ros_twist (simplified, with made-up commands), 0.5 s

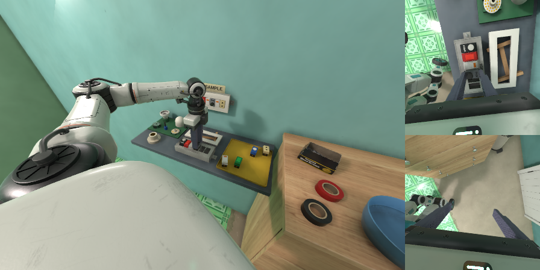R 307 -523 1064, 0 0 -100, 0 -100 0, 128. L 390 468 920, 0 0 -100, 88 47 0, 39. Base. Head 53 38. Camera 122 69 1342, 47 63 -61, 80 -60 0

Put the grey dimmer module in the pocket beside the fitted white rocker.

right_twist: {linear: {x: 0.000, y: 0.000, z: 0.000}, angular: {x: 0.00, y: 0.00, z: 0.00}}
right_gripper: {position: 0.128}
left_twist: {linear: {x: -0.001, y: 0.001, z: -0.026}, angular: {x: 0.00, y: 0.00, z: 0.00}}
left_gripper: {position: 0.030}
cmd_vel: {linear: {x: 0.000, y: 0.000}, angular: {z: 0.000}}
head: {pan: 0.00, tilt: 0.00}
